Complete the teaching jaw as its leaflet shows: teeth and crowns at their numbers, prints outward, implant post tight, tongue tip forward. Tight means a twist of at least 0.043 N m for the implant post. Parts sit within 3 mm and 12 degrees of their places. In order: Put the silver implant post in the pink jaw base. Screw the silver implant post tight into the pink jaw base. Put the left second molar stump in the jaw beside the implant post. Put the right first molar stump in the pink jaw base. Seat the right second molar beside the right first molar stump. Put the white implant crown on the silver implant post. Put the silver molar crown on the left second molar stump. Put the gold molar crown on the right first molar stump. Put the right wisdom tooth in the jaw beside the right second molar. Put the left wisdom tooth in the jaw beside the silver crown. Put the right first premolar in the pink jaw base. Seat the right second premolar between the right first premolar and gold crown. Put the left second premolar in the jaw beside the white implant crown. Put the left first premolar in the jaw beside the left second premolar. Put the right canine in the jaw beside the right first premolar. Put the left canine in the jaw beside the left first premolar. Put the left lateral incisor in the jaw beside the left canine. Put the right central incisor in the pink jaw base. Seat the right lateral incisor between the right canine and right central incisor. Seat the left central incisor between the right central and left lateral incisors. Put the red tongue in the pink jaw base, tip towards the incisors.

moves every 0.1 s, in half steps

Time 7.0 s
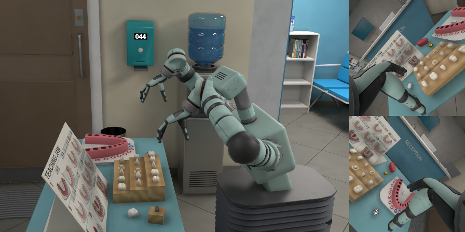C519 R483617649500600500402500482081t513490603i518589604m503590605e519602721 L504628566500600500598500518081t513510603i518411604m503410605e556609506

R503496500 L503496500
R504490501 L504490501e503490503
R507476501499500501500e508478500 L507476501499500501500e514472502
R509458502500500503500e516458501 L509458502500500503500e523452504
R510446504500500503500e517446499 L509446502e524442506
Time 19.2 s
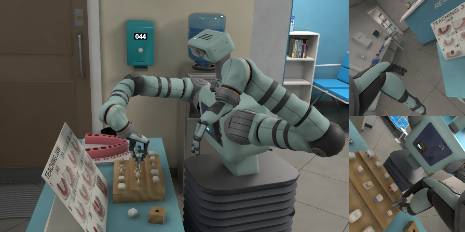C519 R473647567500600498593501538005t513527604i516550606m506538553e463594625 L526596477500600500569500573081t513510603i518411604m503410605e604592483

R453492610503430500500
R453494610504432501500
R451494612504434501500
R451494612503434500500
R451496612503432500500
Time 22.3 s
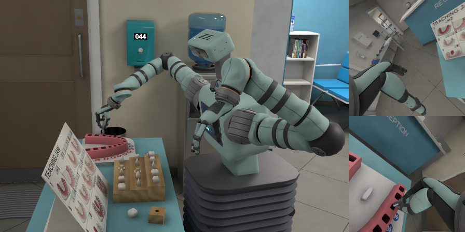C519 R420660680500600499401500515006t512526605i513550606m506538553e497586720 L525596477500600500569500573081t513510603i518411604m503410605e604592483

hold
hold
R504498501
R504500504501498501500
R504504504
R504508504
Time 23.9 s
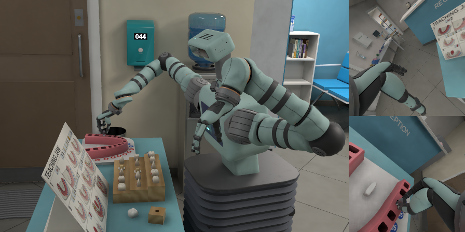C519 R421667681500600500401500514006t513525605i513550606m506538553e495587720 L526596477500600500569500573081t513510603i518411604m503410605e604592483

R501496501t501513496i502489496
R500498500i502488496m500500499
hold
Ri502489496
hold
hold
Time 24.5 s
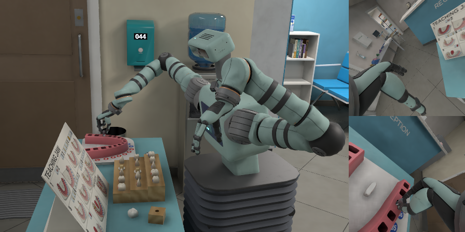C519 R421667681500600500401500514006t513525605i513549606m506538553e494587720 L526596477500600500569500573081t513510603i518411604m503410605e604592483

R500498500500526500500t502514496i502488496
R500498500500556500500t502516495i502487495
R500498500500578500500t502518494i502485494
R500498500500594500500
R500498500501602501500t503518494i503485494
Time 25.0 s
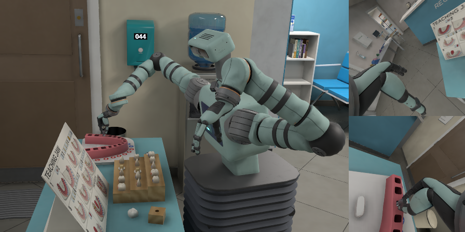C519 R421667681500600499430501571005t511526605i513549605m506538553e485586712 L526596477500600500569500573081t513510603i518411604m503410605e604592483

R500498500503604500500
R500498500501604499500
R499498499500604500500
R499498499501604501500t506518494
R499498499501604501500
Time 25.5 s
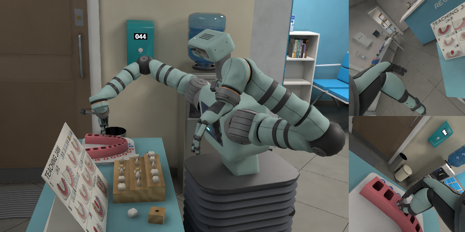C519 R421667681500600500521500598004t509527604i515549606m506538553e470588697 L526596477500600500569500573081t513510603i518411604m503410605e604592483

R500498500500604500500t508518494
R499498499500604500500
R497498500500604500500
R499498501500604500500t508516494i501482493
R499498501500604500500
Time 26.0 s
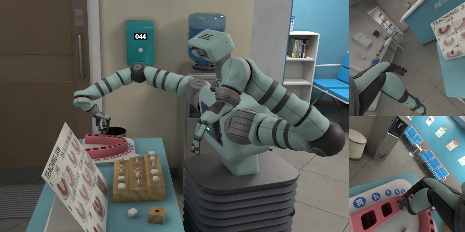C519 R421667680500600500593499536004t513529604i513552606m506538553e464596690 L526596477500600500569500573081t513510603i518411604m503410605e604592483

R499498501499602501500
R500500503499602501500t504514495i503481493
R500500503500604500500
R500498503500604500500
R502498504499604501500t500513495
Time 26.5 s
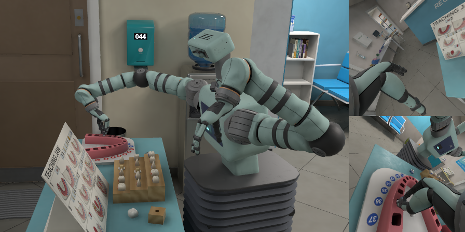C519 R421667680500600500582500443004t517529604i513551606m506538553e467603698 L525596477500600500569500573081t513510603i518411604m503410605e604592483

R502500504499604501500
R502498504499604501500
R502498504499604501500t498514495
R502498504499600501500
R501498501499578501500
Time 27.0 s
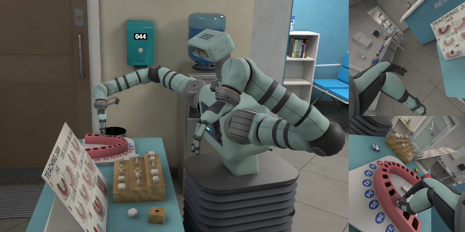C519 R421667680500600501502501400004t516528604i513551606m506538552e483602715 L526596477500600500569500573081t513510603i518411604m503410605e604592483

R501498501497550500500
R501498501497524500500
hold
Rt499513496i503485495
Rt499512496i503486495
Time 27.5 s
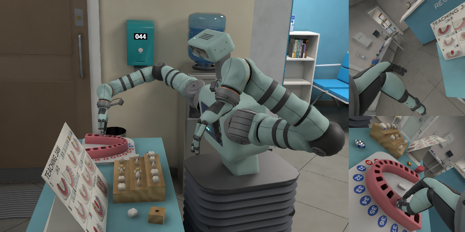C519 R421667680500600500486500401005t515527604i513550606m506538552e488599719 L525596477500600500569500573081t513510603i518411604m503410605e604592483

Rt499509497i502489496
Rt500503499i500496499
Rt501500500i499500500
Rt500499500i499501500
Rt500498500i499502500
Rt500498500i500502500
R501498501500494500500t500495500i500506499m500500501
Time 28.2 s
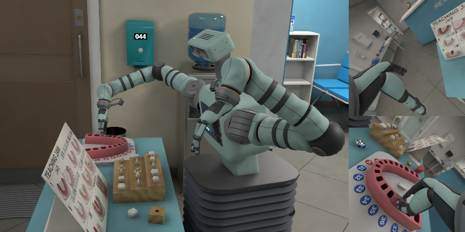C519 R421668681500600500487500401009t515524604i513553606m506538552e488600719 L525596477500600500569500573081t513510603i518411604m503410605e604592483

R501498501500474500500t499496500m500500502
R501496499501450501500t498498500i500504499m500499506
R501496499501424501500i500501500m500500505
R503498500501406499500m500500505e431522442
R501498499501398499500m500500504
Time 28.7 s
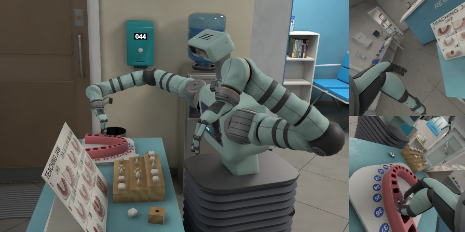C519 R421668681500600500549500413014t513521604i513558605m506537559e477604710 L525596477500600500569500573081t513510603i518411604m503410605e604592483

R500496497501396499500m500499503
R503496497501398499500m499499503
R504494498503398500500
R503496500503396500500
R501496499503396500500m500500501
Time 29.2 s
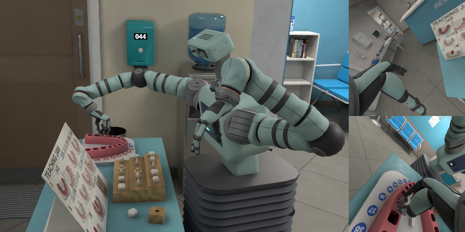C519 R421668680500600500600500492013t513521604i513558605m505536562e465603694 L525596477500600500569500573081t513510603i518411604m503410605e604592483

R501496499503396500500
R503496500501396499500
R503496503500396500500
R503496503501396501500
R503498500501396501500
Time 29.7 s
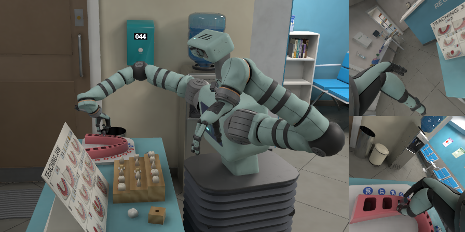C519 R421667681499600500560500580013t513521604i513558605m505536563e465594692 L526596477500600500569500573081t513510603i518411604m503410605e604592483

R501498501500398500500
R501496501501400499500
R501496501500400500500
R501498501500400500500
R503498500500398500500
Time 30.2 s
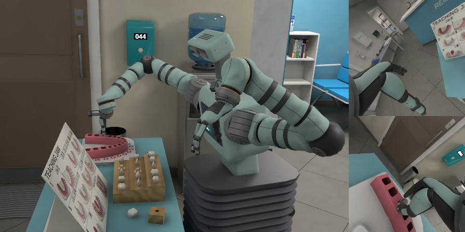C519 R421668680500600501466499594013t513522604i513558605m505536563e474588702 L526596477500600500569500573081t513510603i518411604m503410605e604592483

R501498501499398499500
R501498501497400500500
R503498503499400501500
R503496503499404501500
R502496504497426500500
